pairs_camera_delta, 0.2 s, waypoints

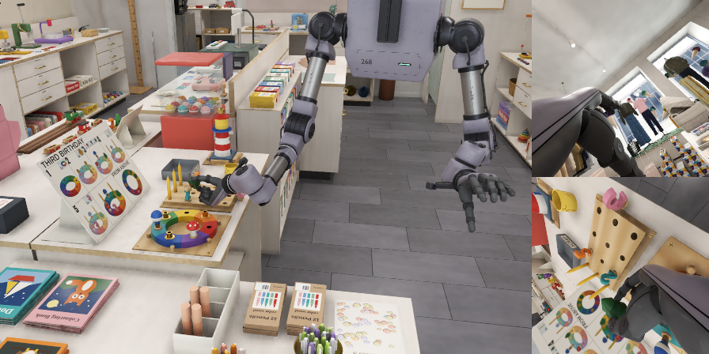R -233 24 1573, -94 -24 24, 0 72 70, 15, tips 15 25 124, 22 65 125, 5 44 67, -12 42 60, -27 38 54. L 479 80 1064, -8 77 -63, 3 63 77, 96, tips 15 12 123, 26 -105 124, 5 -106 125, -16 -106 122, -40 -102 103. Base. Camera 779, -1 -91 -41

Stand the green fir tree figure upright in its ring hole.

R: position x=-4 y=+2 z=-3 rotation rx=+7.4 ry=-2.4 rz=-5.8 grip=-15 thumb thumb_x=+1 thumb_y=+4 thumb_z=-1 index index_x=+0 index_y=-4 index_z=-1 middle middle_x=+0 middle_y=+0 middle_z=+0 ring ring_x=+0 ring_y=-1 ring_z=+0 little little_x=+0 little_y=+0 little_z=+0 | L: position x=+0 y=+0 z=+0 | base forward=+0 left=+0 turn_left=+0.0
